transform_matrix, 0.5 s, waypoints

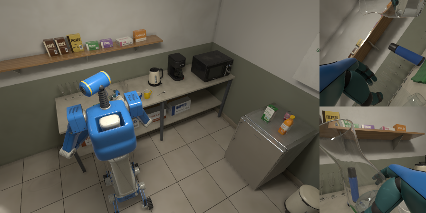R 573 -113 236, 65 52 -55, 75 -54 37, 95, tips 14 -9 123, 21 104 125, 3 97 127. L 513 177 111, 85 16 -50, -52 14 -84, 28, tips 15 -24 124, 21 -68 125, 4 -67 125. Base. Camera -1048 28 1433, 69 -30 -66, -39 -92 1
right matrix: 0.110 0.754 0.648 0.573 0.657 -0.544 0.522 -0.113 0.746 0.368 -0.555 0.236; gripper: 0.095; thumb: 0.014 -0.009 0.123; index: 0.021 0.104 0.125; middle: 0.003 0.097 0.127
left matrix: 0.069 -0.518 0.853 0.513 -0.976 0.140 0.164 0.177 -0.204 -0.844 -0.496 0.111; gripper: 0.028; thumb: 0.015 -0.024 0.124; index: 0.021 -0.068 0.125; middle: 0.004 -0.067 0.125
base: 0.000 0.000 0.000

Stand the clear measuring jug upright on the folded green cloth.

right matrix: 0.111 0.754 0.647 0.571 0.651 -0.547 0.526 -0.114 0.751 0.363 -0.552 0.239; gripper: 0.080; thumb: 0.013 0.011 0.125; index: 0.020 0.083 0.129; middle: 0.004 0.079 0.126
left matrix: 0.069 -0.515 0.854 0.512 -0.977 0.138 0.163 0.177 -0.202 -0.846 -0.494 0.112; gripper: 0.015; thumb: 0.015 -0.030 0.124; index: 0.021 -0.060 0.125; middle: 0.004 -0.058 0.125
base: -0.001 0.000 0.000
